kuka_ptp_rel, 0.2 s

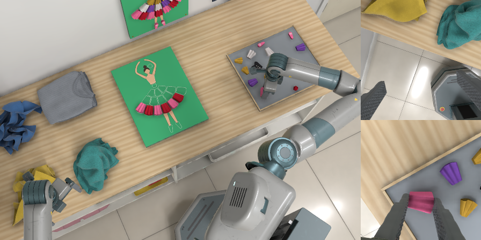R joints 106 115 -109 133 -98 91 -6, 258 -565 848, 0 0 -100, 41 -91 0, 43. L joints 122 52 -104 102 -68 98 -130, 560 322 1104, 0 0 -100, 0 -100 0, 128. Torso joints 643. Base. Camera 118 228 2479, 21 -27 -94, -81 -59 -1

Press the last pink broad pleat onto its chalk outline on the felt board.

R: PTP_REL {A1 2.37, A2 -5.22, A3 -0.37, A4 0.25, A5 2.14, A6 1.33, A7 12.64}
R: GRIP(37.2)
L: PTP_REL {A1 -0.10, A2 -0.04, A3 -0.04, A4 -0.07, A5 -0.06, A6 -0.06, A7 -0.05}
